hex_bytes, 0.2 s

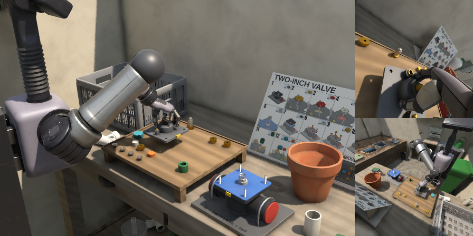R -66 641 1319, 0 100 0, 99 0 11, 46, tips 13 9 105, 21 67 105, 5 68 105, -8 36 47. Base. Camera 768, -2 42 91, 100 4 0

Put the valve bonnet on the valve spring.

6F78876BE7FD8019429C6800800800800800800800800800800800800800800800
